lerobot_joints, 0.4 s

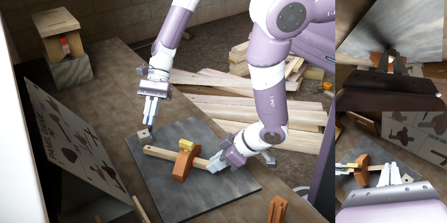R joints 11 41 62 47 87 36 44, 573 -158 128, 47 51 -72, 74 -68 1, 6. L joints -14 74 8 109 -27 -50 -8, 449 14 46, 44 -46 -77, 73 69 0, 19. Torso joints 836. Base. Camera 742 563 676, -25 -78 -58, -93 36 -9
{"right_j1.pos": 11.3, "right_j2.pos": 40.9, "right_j3.pos": 62.3, "right_j4.pos": 47.5, "right_j5.pos": 86.8, "right_j6.pos": 36.1, "right_j7.pos": 43.8, "right_grip.pos": 7, "left_j1.pos": -13.7, "left_j2.pos": 73.7, "left_j3.pos": 8.4, "left_j4.pos": 108.9, "left_j5.pos": -27.1, "left_j6.pos": -49.6, "left_j7.pos": -8.1, "left_grip.pos": 20, "t1.pos": 835.5, "forward.pos": 0.0, "left.pos": 0.0, "turn_left.pos": 0.0}

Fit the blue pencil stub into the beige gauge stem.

{"right_j1.pos": 10.7, "right_j2.pos": 43.4, "right_j3.pos": 59.5, "right_j4.pos": 47.1, "right_j5.pos": 85.1, "right_j6.pos": 36.3, "right_j7.pos": 46.9, "right_grip.pos": 0, "left_j1.pos": -13.6, "left_j2.pos": 73.7, "left_j3.pos": 8.5, "left_j4.pos": 108.9, "left_j5.pos": -27.2, "left_j6.pos": -50.1, "left_j7.pos": -8.2, "left_grip.pos": 0, "t1.pos": 835.6, "forward.pos": 0.0, "left.pos": 0.1, "turn_left.pos": 0.0}
